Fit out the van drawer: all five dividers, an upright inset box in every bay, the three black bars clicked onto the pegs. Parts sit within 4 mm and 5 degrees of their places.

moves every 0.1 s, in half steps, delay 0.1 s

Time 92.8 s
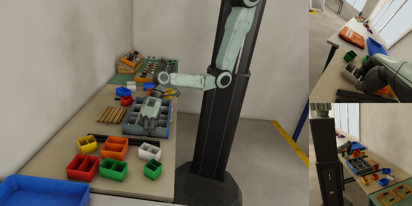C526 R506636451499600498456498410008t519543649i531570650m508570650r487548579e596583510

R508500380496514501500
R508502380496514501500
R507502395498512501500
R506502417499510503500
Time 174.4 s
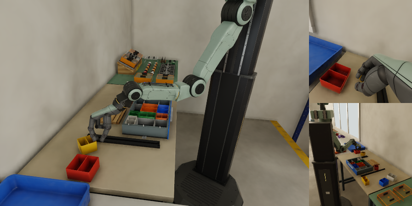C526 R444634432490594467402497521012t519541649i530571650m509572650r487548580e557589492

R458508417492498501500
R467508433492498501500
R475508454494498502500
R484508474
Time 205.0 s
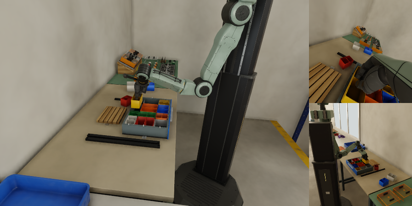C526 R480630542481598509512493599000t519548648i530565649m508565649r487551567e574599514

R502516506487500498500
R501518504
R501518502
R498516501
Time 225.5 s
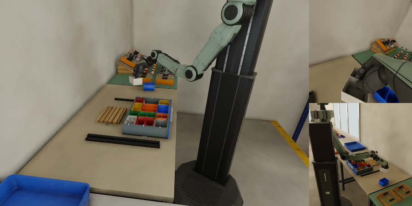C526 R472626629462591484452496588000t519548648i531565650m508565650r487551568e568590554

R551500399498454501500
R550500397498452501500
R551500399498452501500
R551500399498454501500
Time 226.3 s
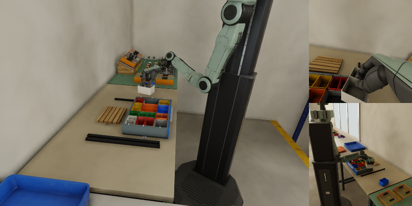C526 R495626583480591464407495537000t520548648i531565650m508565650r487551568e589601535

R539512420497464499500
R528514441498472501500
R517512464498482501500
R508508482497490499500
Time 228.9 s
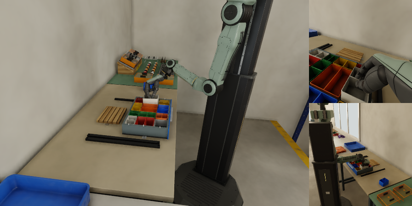C526 R502640565494591458401498511000t520548648i531565650m508565650r487551568e594603528

R502524499501500502500
R504522499499500504500
R504522499500500506500
R504520499
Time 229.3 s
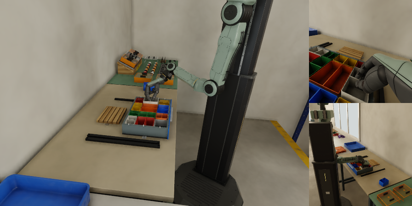C526 R503645565492591459401496511000t520548648i531565650m508565650r487551568e595603526

R502516499501500502500
Rt501514495i498493497
R500502500
hold
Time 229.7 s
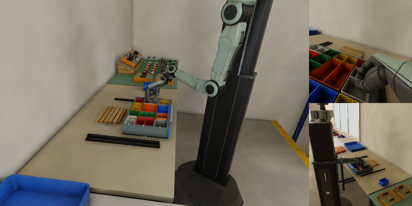C526 R503648565490591459401494511000t520548648i530565649m508564650r487551568e596603525

hold
Rt500507498i499496499m500497499
Rt501500500i501500500m500499500
R500504500t500499500i500501500m500501500
hold
Rt500499500i499501500m500501500
Ri500501500m500501500
Rt500495500i500505500m500506500r500500501
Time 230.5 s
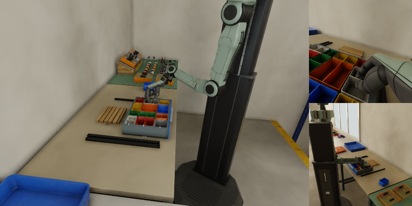C526 R503648565490591459401494511002t520545649i530567650m508566650r487551568e596603525

Rr500498505
Rr500499506
Rr500499506
R500486500r500499506
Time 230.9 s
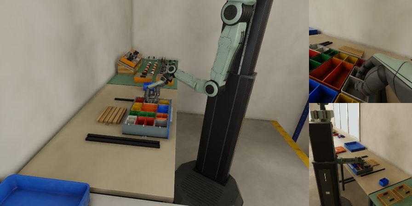C526 R503648565490591459401494511012t520541649i530571650m508572650r487550573e596603525

R500464500r500498505
R500446511r500499504
R497438533504500501500
R495450563508498499500
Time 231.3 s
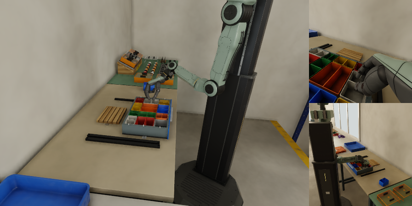C526 R503640567490591460401494511012t520541649i530572650m508572650r487548579e596603526

R493476594509498497500
R492494613514498497500
R491500618516498498500
R491500616518496498500
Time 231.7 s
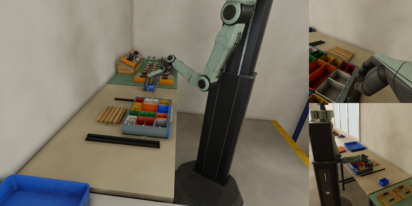C526 R502635589491594468401494509012t520541649i530572650m508572650r487549579e588600538

R492498613522496496500
R492498613525498498500
R490498614525496498500
R492500613526496497500
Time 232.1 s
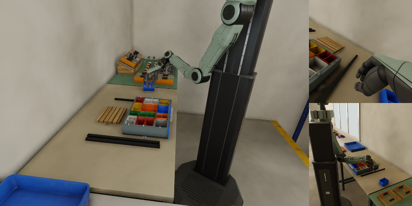C526 R500635615494598483400495505012t520541649i530572650m508572650r487549579e580594554

R491500612529496498500
R491500612532496499500
R491502612533496499500
R493506598530496500500
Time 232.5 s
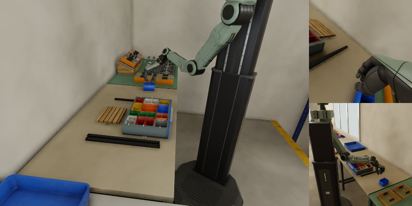C526 R498635641496600503400496501012t520541649i530572650m508572650r487549579e574585568

R494510577525498499500
R495510551519498500500
R497506527511498500500
R500502513507500502500
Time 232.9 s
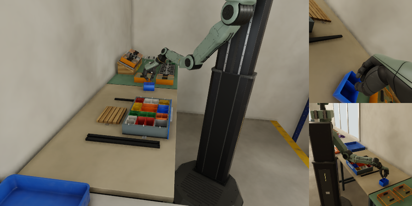C526 R497637657496598518400497498012t520541649i530572650m508572650r487549579e571578576

R501502504
R500502500
hold
hold
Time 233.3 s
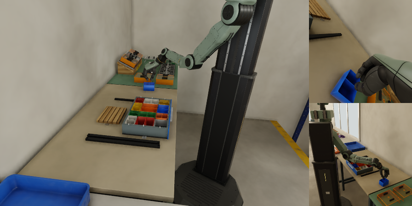C526 R497637658496598520400496498012t520541649i530572650m508572650r487549579e571578577

hold
hold
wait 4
R501520497
R501542497501500497500
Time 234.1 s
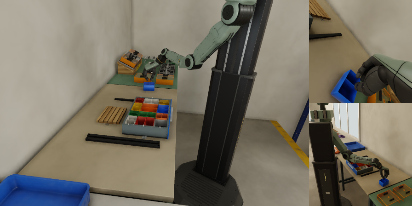C526 R497637658496598520400496498012t520541649i530572650m508572650r487549579e571578576

R501548497
R500540500500500500500
R500530500
R500518500
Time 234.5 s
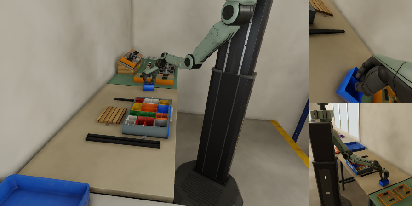C526 R497647657497598520400497498012t520541649i530572650m508572650r487549579e570577577

R500508500
hold
hold
hold
Rt500502500i500499500m500498500
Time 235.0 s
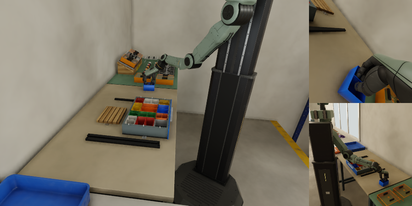C526 R497649657497598521400497498012t520541649i530572650m508572650r487549579e570577577

Rt500505500i500496500m500495500
Rm500495500
Rt500505500i500495500m500494500
Rt500505500i500495500m500494500
Rt499505500i500495500m500498500
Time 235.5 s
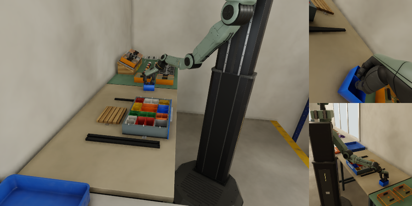C526 R497649657497598521400497498002t520546649i530568650m508567650r487549579e570577577

Rt500502499i500499500m500498499
Rt500508497i499498499m499496498r500500499
Rt501513495i499495497m499493496r500500496
Rt502516494i499493497m499492496
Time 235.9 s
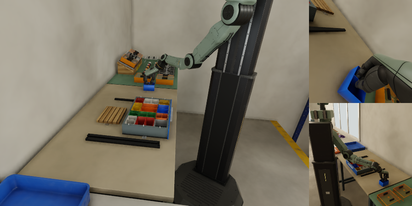C526 R497649657497598521400497498000t520546649i530566650m508565650r487549579e570577577

Rr500500496
R500498500r500500497
R500492500t501515495i498493497r500500497
R500470500r500501497
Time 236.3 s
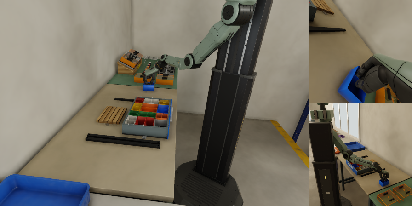C526 R497649657497598521400497498000t520548648i531565650m508564650r487549574e570577577

R500446500
R500426500r500501497
R502418499
R502426499r500501497
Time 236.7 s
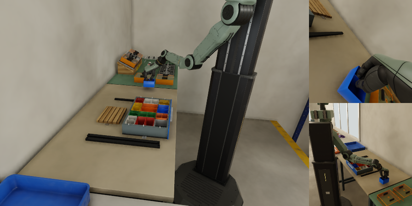C526 R497639657496598521400497498000t520548649i530565649m508564650r487550571e571578576

R500442500
R498468501
hold
hold
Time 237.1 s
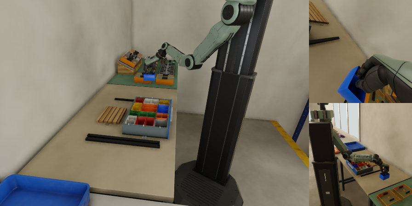C526 R497626657497598521400497498000t520548649i530565649m508564650r487551568e571578576

hold
R504500475500494500500
R509500448500486500500
R512500421500480500500r500501499
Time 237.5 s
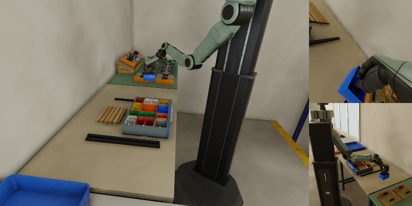C526 R497626656496598520400497496000t520548649i530565649m508564650r487551568e571579575

R514498402500474500500
R516500386500470500500
R518500379498468501500
R519502374497466499500
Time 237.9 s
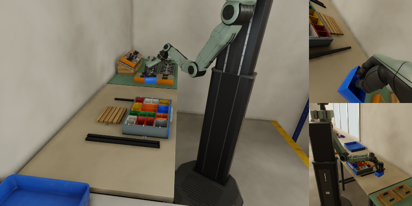C526 R500626635492598521403497478000t520548649i530565649m508564650r487552567e576588563

R519502374497466499500
R519500374497466499500
R517500377497466499500
R517500375497466499500
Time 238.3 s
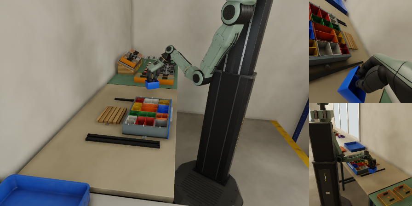C526 R504626608488598518411497454000t520548649i530565649m508564650r487552567e582596548

R517502375497466499500
R519502374498466501500
R519500374498466501500
R517500375497466499500
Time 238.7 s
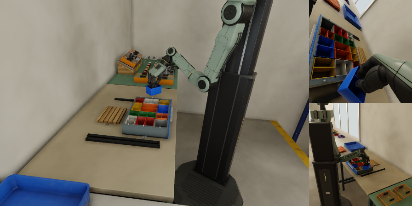C526 R508626580484598515425497434000t520548649i530565649m508564650r487552567e588601535

R517500377497466499500
R517500377496466499500
R517500375496466499500
R517500375498468501500
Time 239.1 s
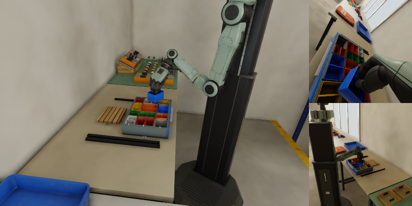C526 R511626553481598510444497417000t520548649i530565649m508564650r487552567e595603524

R519502374498466501500
R519502374497466499500
R517500375496466499500
R515502376496466501500
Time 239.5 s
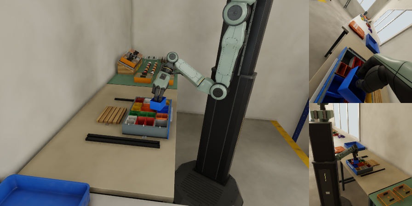C526 R515627525480598505466498406000t520548649i530565649m508564650r487552567e603603518

R516506379496468501500
R514510402497474499500
R510512428497480499500
R505510456496488501500
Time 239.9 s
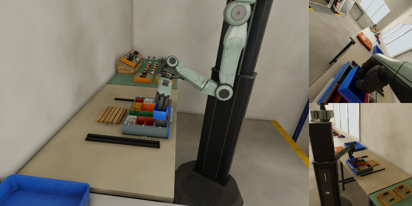C526 R518628500480598500489498401000t520548649i530565649m508564650r487552567e607603517

R503506478496494501500
R500504489
R501502496
hold
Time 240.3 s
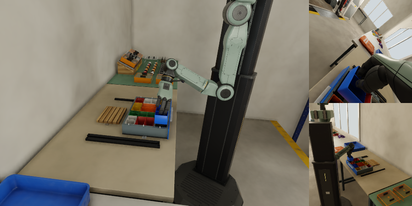C526 R519629494479598498495497400000t520548649i530565649m508564650r487552567e607603517

hold
hold
R500498500500498500500
R498500501
R494510502
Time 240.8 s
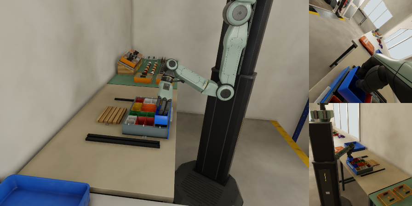C526 R519629494479598497495496400000t520548649i530565649m508564650r487552567e607603517

R491520505498500501500
R495522504
R500520500
R505516496
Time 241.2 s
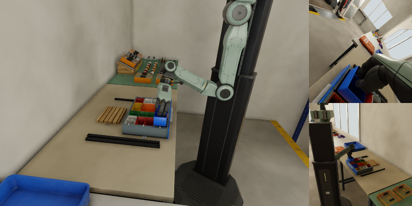C526 R518633494479598496495495400000t520548649i530565649m508564650r487552567e607603517

R506510494
R502510495
R501514497
R500520500
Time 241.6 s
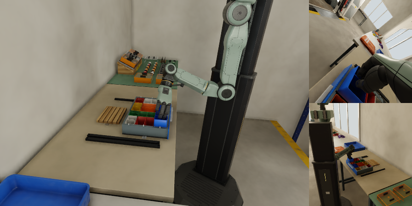C526 R519636493479598497495496400000t520548649i530565649m508564650r487552567e609603516

R501526502
R500528500
R500528500
R498526501
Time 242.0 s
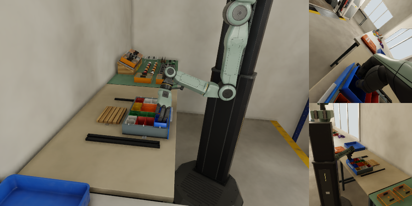C526 R519641493479598497495495400000t520548649i530565649m508564650r487552567e610603516

R498524501
R500520500
R500516500
hold
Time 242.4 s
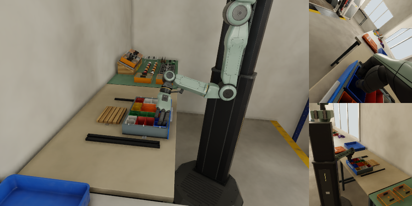C526 R518647494479598496495495400000t520548649i530565649m508564650r487552567e611603516

R500502500
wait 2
Rt500508498i499496499m500496499
Rt499500500i500499500m500499500
Rt500499500i500501500m500501500
hold
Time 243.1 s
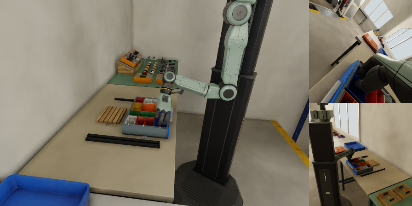C526 R519647494479598496495495400000t519547649i530566650m508565650r487552567e611603516

Rt500500499i500501500m500501500
Rt500499500i500502500m500501500
Rt500495500i500506500m500506500r500500501
Rt500494500m500507499r500498506
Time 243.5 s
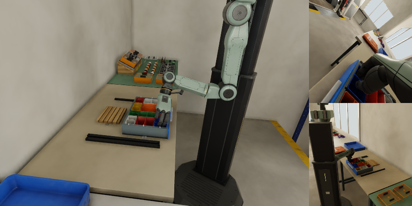C526 R519648494479598497495496400003t519545649i530568650m508566650r487552567e611603516

Rt500496500m500505500r500497508
Ri501500500r500497508
R500488500i500499500r500499506
R500468500r500500504
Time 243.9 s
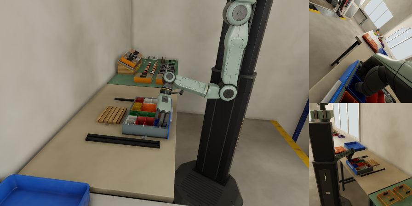C526 R519648494479598497495496400013t519540649i531572650m508572650r487548576e611603516

R490450495r500500503
R473440484501500496500
R449450470502502489500
R421476452503504484500
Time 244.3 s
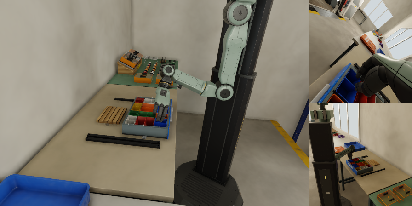C526 R515636491481598497495496400013t519540649i530572650m508572650r487548579e606603517

R406496440502504482500
R403500437501504485500
R404498439500504487500
R404498441499504490500
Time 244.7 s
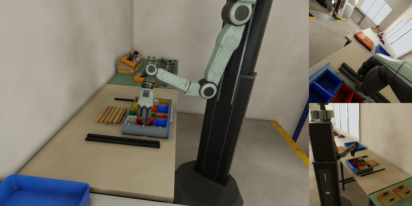C526 R495635479494600500492499400013t519540649i530572650m508572650r487548580e582601516

R407506442500504494500
R409516443501502496500
R422522449499502498500
R442522462
